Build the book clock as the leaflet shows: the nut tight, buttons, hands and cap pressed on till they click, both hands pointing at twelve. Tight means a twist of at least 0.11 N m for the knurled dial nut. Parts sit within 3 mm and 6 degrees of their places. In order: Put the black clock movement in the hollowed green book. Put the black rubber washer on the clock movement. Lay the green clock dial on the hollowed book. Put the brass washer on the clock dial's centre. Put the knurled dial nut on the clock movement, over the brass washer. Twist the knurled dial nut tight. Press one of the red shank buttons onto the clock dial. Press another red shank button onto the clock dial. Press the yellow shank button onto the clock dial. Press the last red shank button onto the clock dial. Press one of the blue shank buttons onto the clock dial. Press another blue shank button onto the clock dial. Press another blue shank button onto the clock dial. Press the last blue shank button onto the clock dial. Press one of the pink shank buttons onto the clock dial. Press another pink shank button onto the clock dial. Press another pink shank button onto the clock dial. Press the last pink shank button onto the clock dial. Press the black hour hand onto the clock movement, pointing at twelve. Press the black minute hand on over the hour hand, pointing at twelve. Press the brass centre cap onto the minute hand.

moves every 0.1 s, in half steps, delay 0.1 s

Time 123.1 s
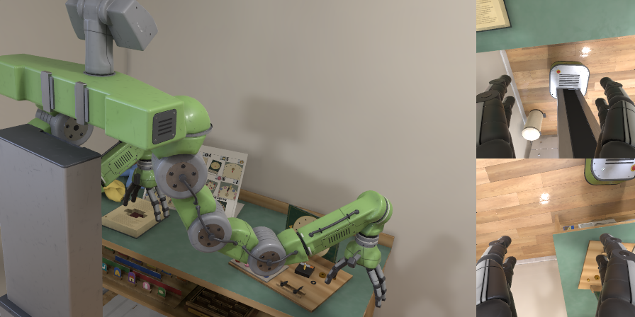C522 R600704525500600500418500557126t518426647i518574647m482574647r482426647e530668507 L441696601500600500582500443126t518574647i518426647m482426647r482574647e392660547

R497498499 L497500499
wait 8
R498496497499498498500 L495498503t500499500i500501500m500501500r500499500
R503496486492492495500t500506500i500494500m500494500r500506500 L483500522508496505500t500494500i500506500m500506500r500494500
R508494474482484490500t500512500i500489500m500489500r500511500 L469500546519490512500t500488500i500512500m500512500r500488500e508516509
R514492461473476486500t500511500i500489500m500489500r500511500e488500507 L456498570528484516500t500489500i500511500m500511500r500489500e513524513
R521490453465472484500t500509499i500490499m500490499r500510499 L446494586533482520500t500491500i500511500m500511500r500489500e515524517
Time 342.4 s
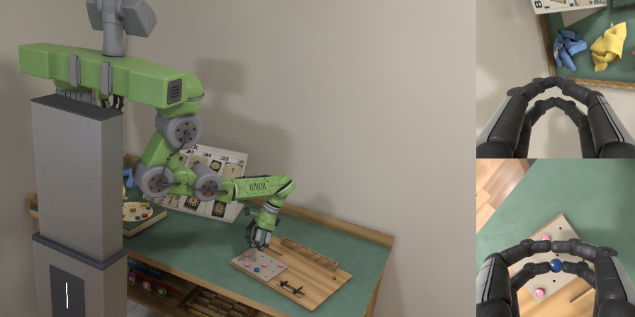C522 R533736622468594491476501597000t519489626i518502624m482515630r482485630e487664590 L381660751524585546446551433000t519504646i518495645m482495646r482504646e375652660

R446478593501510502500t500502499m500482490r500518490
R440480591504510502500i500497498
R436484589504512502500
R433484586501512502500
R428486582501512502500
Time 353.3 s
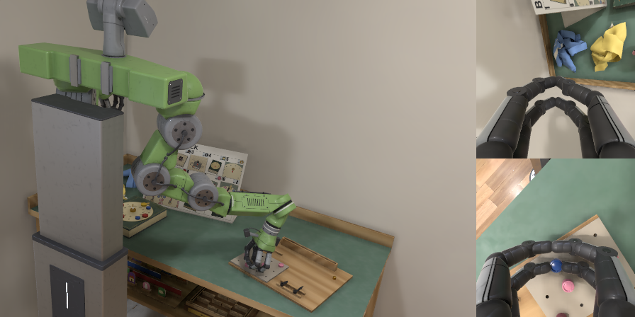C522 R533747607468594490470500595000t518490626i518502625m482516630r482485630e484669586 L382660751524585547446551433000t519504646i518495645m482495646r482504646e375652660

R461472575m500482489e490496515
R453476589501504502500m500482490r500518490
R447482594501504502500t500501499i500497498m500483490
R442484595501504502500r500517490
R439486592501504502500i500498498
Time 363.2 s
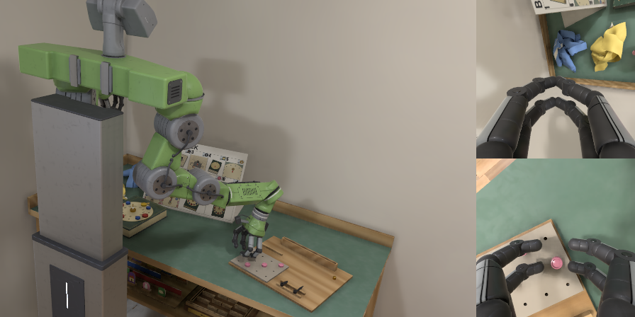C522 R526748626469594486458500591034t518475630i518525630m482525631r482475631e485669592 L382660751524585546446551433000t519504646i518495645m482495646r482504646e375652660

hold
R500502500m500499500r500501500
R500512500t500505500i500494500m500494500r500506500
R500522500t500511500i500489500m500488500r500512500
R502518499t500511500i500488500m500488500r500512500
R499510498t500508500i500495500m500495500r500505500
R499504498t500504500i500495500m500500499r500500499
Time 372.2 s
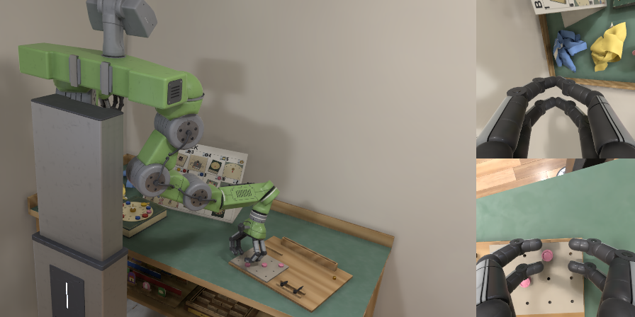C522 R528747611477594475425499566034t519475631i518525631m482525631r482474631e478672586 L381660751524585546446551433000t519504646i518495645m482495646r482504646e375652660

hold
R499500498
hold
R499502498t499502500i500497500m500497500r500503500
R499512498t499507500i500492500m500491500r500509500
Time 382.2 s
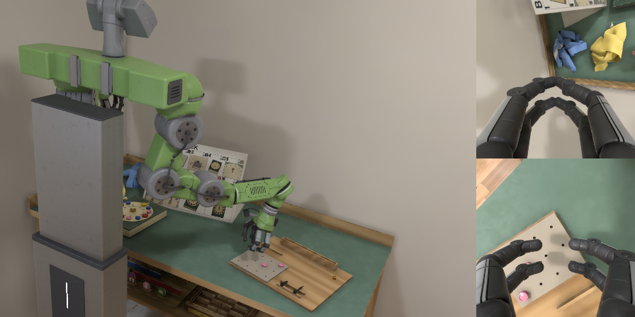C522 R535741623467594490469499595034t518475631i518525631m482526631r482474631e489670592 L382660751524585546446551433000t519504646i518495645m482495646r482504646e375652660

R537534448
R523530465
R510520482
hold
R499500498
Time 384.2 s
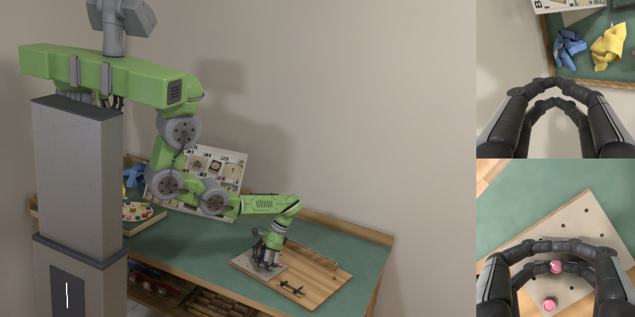C522 R542752613468594489469500595000t519490625i518502625m482515630r482485630e493676590 L381660751524585546446551433000t519504646i518495645m482495646r482504646e375652660

R498484501t499503498i500493494m500478486r500522486
R492470510t499502499i500494495m500479487r500521487
R479464519t500502499i500495496m500480488r500520488
R460466542t500502500i500496497m500481489r500519489
R442470563t500501499
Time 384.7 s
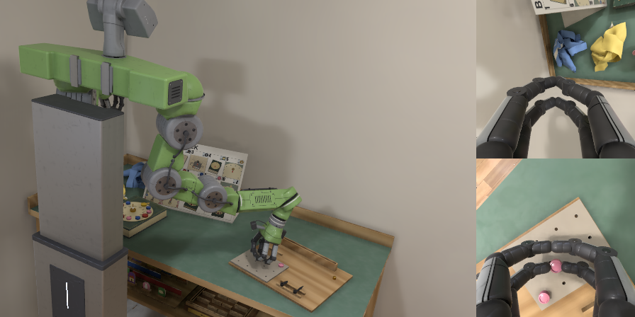C522 R538745618468594489469500595000t518490626i518502625m482515630r482485630e490672590 L382660751524585547446551433000t519504646i518495645m482495646r482504646e375652660

R430476574500502500500t500501500i500497498m500482490r500518490
R424480580
R421484579501502502500i500498498m500483490r500517490
R418486577t500501499
R417488575502502503500
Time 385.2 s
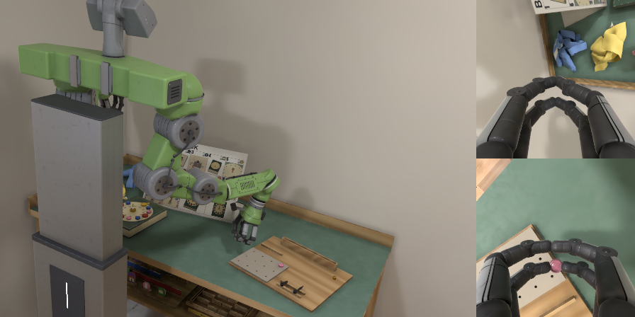C522 R518740639468594489470501596000t518489626i518502625m482515630r482485630e482668593 L381660751524585546446551433000t519504646i518495645m482495646r482504646e375652660

R416488573m500483491r500517491
R413490573501504502500t500501500
R411490569
R410490568
R409492566
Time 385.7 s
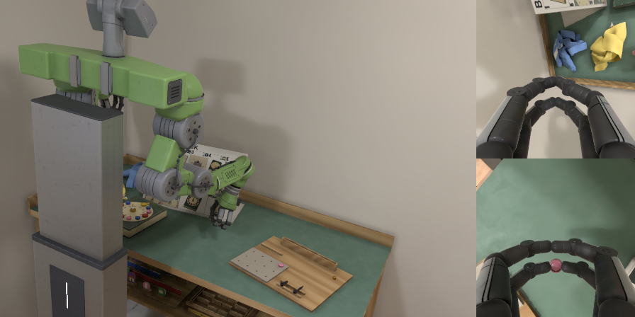C522 R495738658468594490472501596000t518489626i518502624m482515630r482485630e478666598 L381660751524585546446551433000t519504646i518495645m482495646r482504646e375652660

R406494565501502502500
R405494563503504501500
R405496559r500516491
R403496555502502503500m500484491
R400496555502502503500
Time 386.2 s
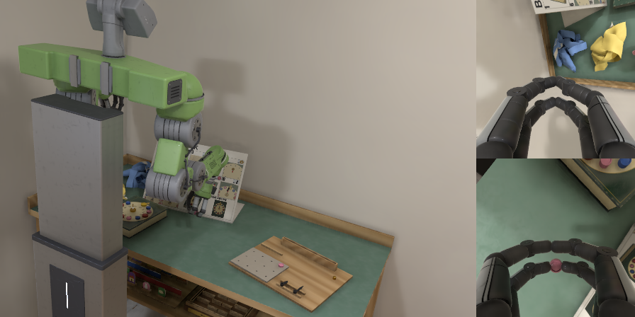C522 R473737673468594490474501596000t518489626i518502624m482515630r482485630e474665604 L381660751524585546446551433000t519504646i518495645m482495646r482504646e375652660

R399496553
R399498549501504502500
R398500547
R397500545
R396502543503502501500
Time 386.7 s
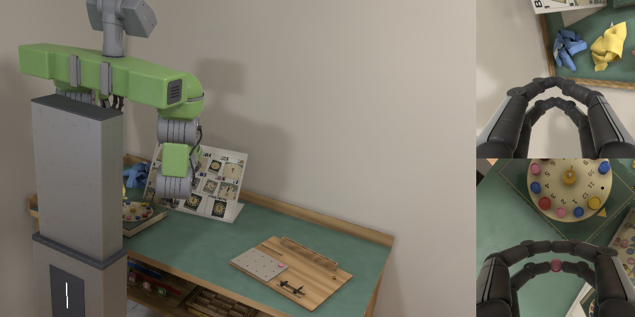C522 R443737688467594490475501597000t518489626i518502624m482515630r482485630e465663617 L381660751524585547446551433000t519504646i518495645m482495646r482504646e375652660

R395504539
R396506536503502501500
R401508533
R411512530503502501500
R432518519
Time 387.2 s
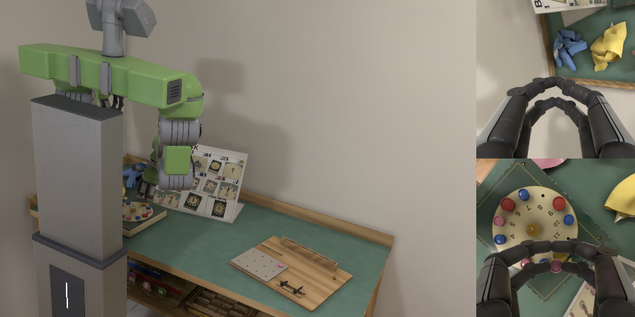C522 R416739697468594491476501597000t518489626i518502624m482515630r482485630e454661630 L381660751524585547446551433000t519504646i518495645m482495646r482504646e375652660

R453520511
R478512506501502502500
R494502501
Re504526491
hold
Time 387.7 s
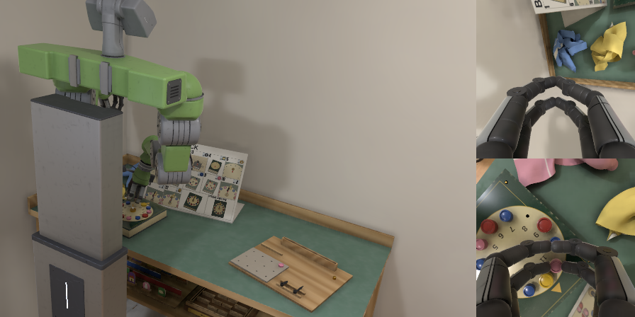C522 R410742699467594491477501597000t518489626i518502624m482515630r482485630e451661633 L381660751524585546446551433000t519504646i518495645m482495646r482504646e375652660

Re503518493
hold
hold
hold
R501504497
R501512497
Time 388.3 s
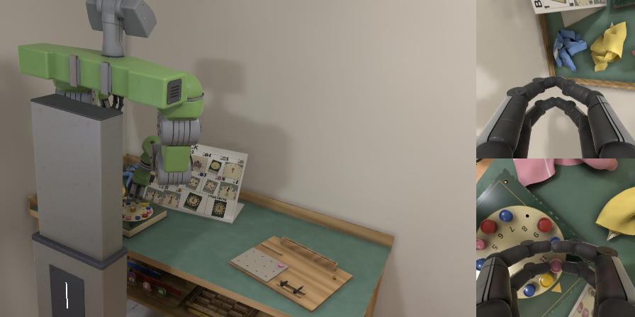C522 R410742699467594492478501597000t518489626i518502624m482515630r482485630e451663632 L381660751524585546446551433000t519504646i518495645m482495646r482504646e375652660

R501516497
R502516499
R501516497
R501516497
Rr500517491
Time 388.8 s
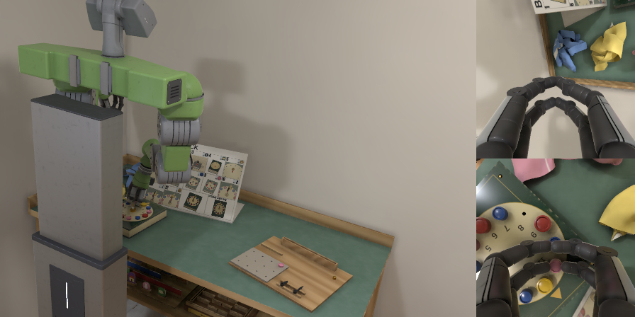C522 R410746699467594492477501597000t518489626i518502624m482515630r482484630e451664633 L381660751524585546446551433000t519504646i518495645m482495646r482504646e375652660

Rm500484491r500518490
Rt500502499i500497498m500483491r500519490
hold
Ri500496497m500483491r500520490
Rt500502499m500482491
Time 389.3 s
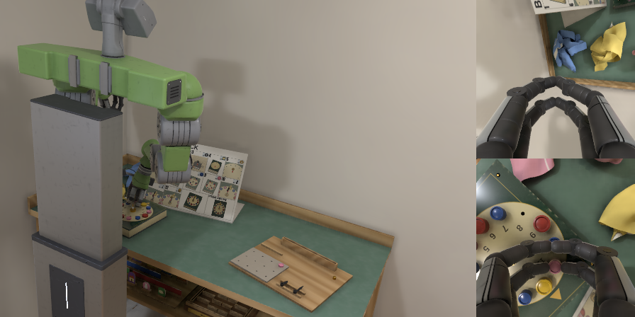C522 R410746699467594492478500597000t518489626i518502624m482514629r482484629e451664633 L381660751524585547446551433000t519504646i518495645m482495646r482504646e375652660

Rt500502500m500483491
R502506496t500498502i500502501m500489495r500514494
R502502496t500492503i500514505m500501500r500501499
Rt500487504i500522506m500510502r500492501
R501500497t500489503i500520505m500511502r500490502
R501496497m500512502r500490502
R503490493m500510502r500492502
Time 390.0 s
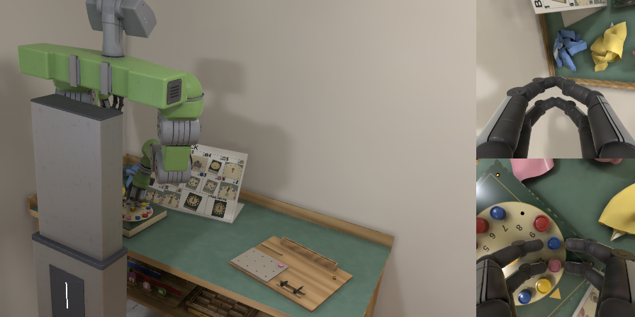C522 R410746700467594492478500597032t518476631i518524631m482523630r482476630e451664633 L381660751524585546446551433000t519504646i518495645m482495646r482504646e375652660

R511476491500502500500
R525460492500504500500m500501500r500499500
R558468484500508500500m500497500r500502500e530508468
R588482476500512500500
R604494468498514501500r500502500
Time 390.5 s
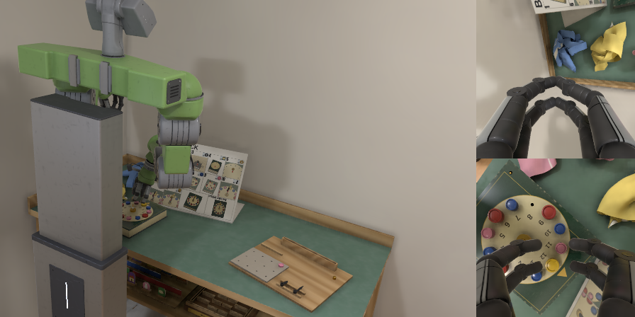C522 R421739697467594494483500599034t518475631i518525631m482526631r482474631e457666626 L381660751524585546446551433000t519504646i518495645m482495646r482504646e375651660

R608496466498514501500
R607498464500516500500
R607500464500516500500
R605502461499516498500
R605502458499514498500
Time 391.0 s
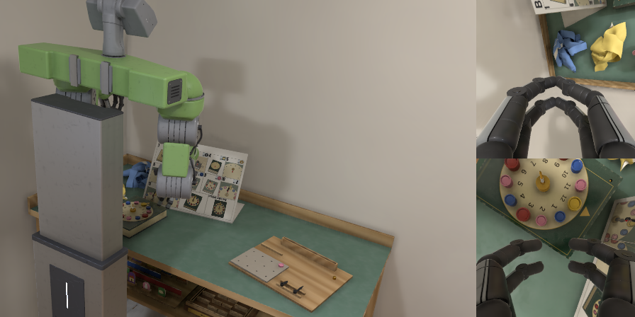C522 R447739689465594499496500600034t518475631i518525631m482526631r482474631e466668614 L381660751524585546446551433000t519504646i518495645m482495646r482504646e375652660

R607502457499514498500
R606502456500516500500
R604504452500516500500
R603504450497516499500
R602504449499516498500
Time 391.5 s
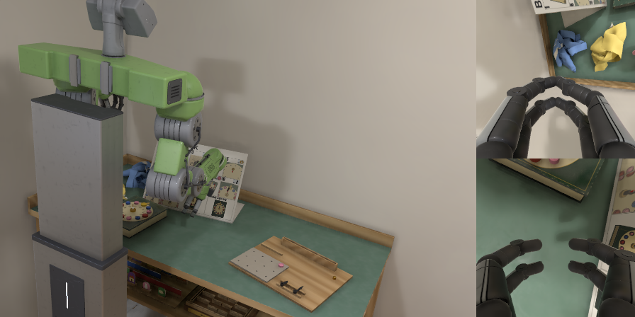C522 R477740677465594504512500599034t518475631i518525631m482526631r482474631e474669602 L381660751524585546446551433000t519504646i518495645m482495646r482504646e375652660

R601504447499516498500
R599506443499516498500
R596504443499516498500
R597506440499516498500
R596506438499514498500
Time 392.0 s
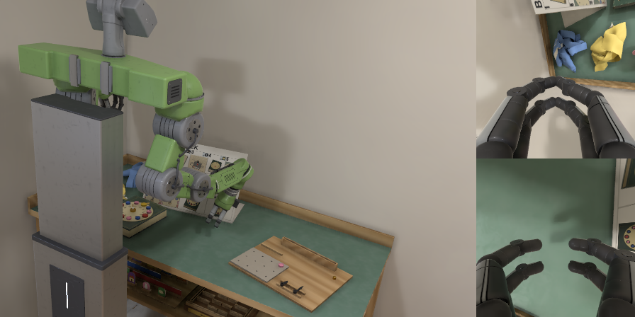C522 R503741663467594509527500596034t518475631i518525631m482526631r482474631e479670595 L381660751524585546446551433000t519504646i518495645m482495646r482504646e375652660

R593508438499514498500
R592506436499516498500
R593508433499516498500
R591508430499516498500
R588508429499516498500
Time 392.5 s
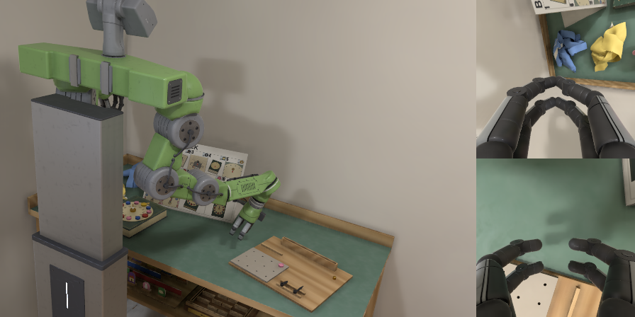C522 R527743646468594514540500592034t518475631i518525631m482526631r482474631e486670592 L381660751524585546446551433000t519504646i518495645m482495646r482504646e375652660

R588508429499516498500
R586510426499514498500
R583512425499514498500
R576514429499514498500
R569514436499514498500
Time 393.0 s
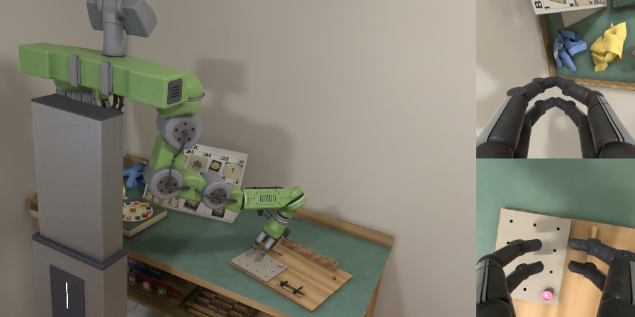C522 R549745627470594519552500585034t518475631i518525631m482526631r482474631e497670590 L382660751524585546446551433000t519504646i518495645m482495646r482504646e375652660

R551514449499510498500
R536514462499506498500
R518508480499504498500
hold
hold
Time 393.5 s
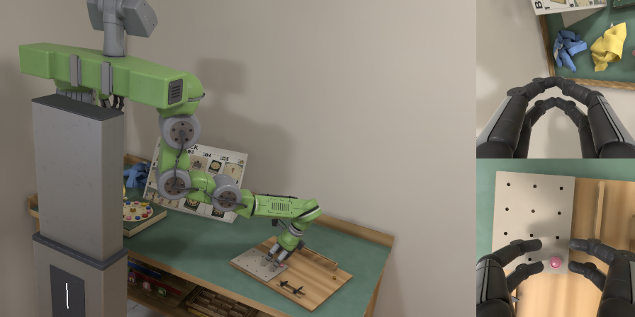C522 R558748619471594520557500582034t518475631i518525631m482526631r482474631e503670588 L382660751524585547446551433000t519504646i518495645m482495646r482504646e375652660

hold
R499500498
R499502498t500502500i500497500m500497500r500503500
R499512498t500508500i500491500m500491500r500509500
R499520498t500511500i500488500m500488500r500512500
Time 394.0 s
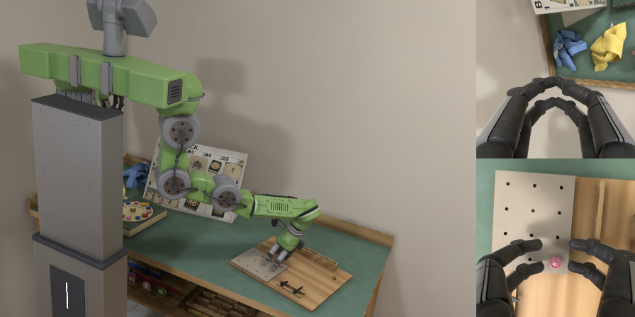C522 R558749619472594520557500582028t518478631i518522631m482522631r482478631e503671588 L382660751524585547446551433000t519504646i518495645m482495646r482504646e375652660

R499518498t500510500i500489500m500489500r500511500
R499510498t500507499i500494499m500494499r500506499
R499504498t500495499i500498498m500497498r500503498e495514499
Rt500499496i500491494m500488493r500512493
Rt500506493i500483488m500479487r500521487
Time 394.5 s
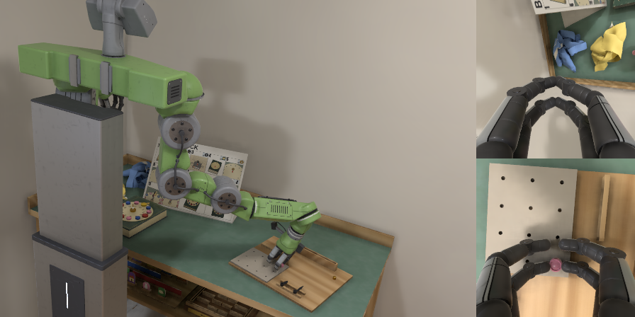C522 R558752619472594520557500582010t518484629i518510629m482515630r482485630e504672588 L381660751524585546446551433000t519504646i518495645m482495646r482504646e375652660

Rt500513491i500479485m500474482r500526482
Rt500509494i500486491m500474482
Rt500506497i500490494m500475483r500526483
Ri500491494m500476484r500525484
Rt500505498i500492494m500477485r500524485
R499494498t500504498i500493495m500478486r500522486
R499488498t500503499i500495496m500480488r500521488
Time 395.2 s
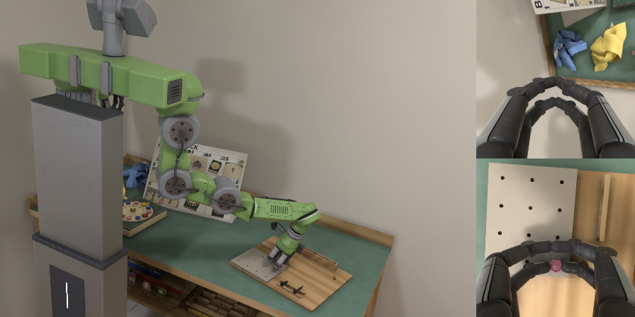C522 R558752619472594520557500582000t518490625i518502624m482515630r482485630e503672588 L381660751524585546446551433000t519504646i518495645m482495646r482504646e375652660

R499482498t500502499i500496496r500520488
R496482498t500501500i500496497m500481489r500519489
R499488498i500497498m500482490
R499496498r500518490
Rm500483490
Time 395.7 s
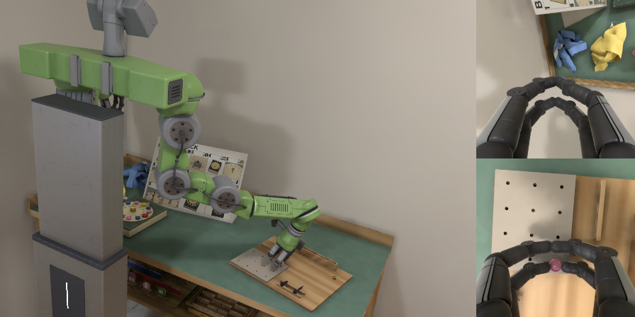C522 R558749619472594520557500582000t518489626i518502624m482515630r482485630e503671588 L382660751524585547446551433000t519504646i518495645m482495646r482504646e375652660

hold
R497496502i500498498r500517490
R490482518t500501500m500483491
R480468540500502500500i500498499
R464466565500504500500e474496515
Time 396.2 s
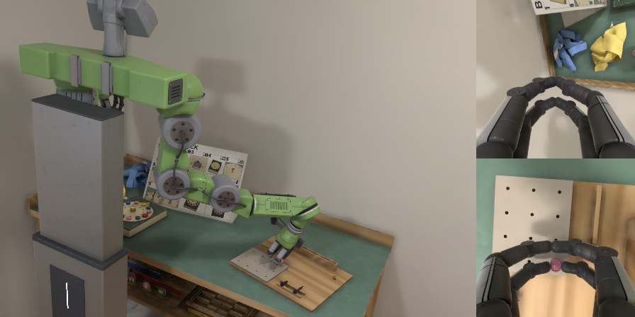C522 R557746622472594520557500582000t518489626i518502624m482515630r482485630e502671588 L382660751524585547446551433000t519504646i518495645m482495646r482504646e375652660

R453470581500506500500
R446474590500506500500
R444476594501506502500
R439482592501508502500
R435484590503508501500m500484491r500517491
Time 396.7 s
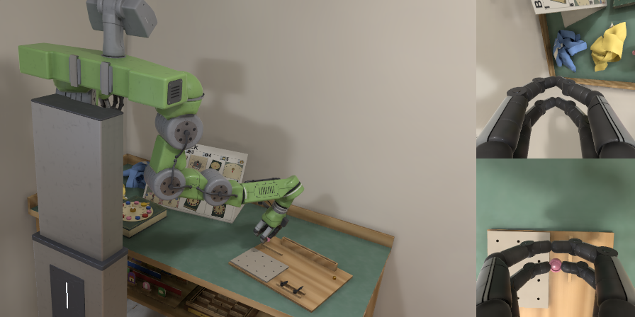C522 R542739647474594520562501578000t518489627i518502625m482515630r482485630e493669595 L382660751524585546446551433000t519504646i518495645m482495646r482504646e375652660

R431484588503508501500
R427484585503508501500
R425488582501508502500
R421488579501508502500r500516491
R417490575503508501500
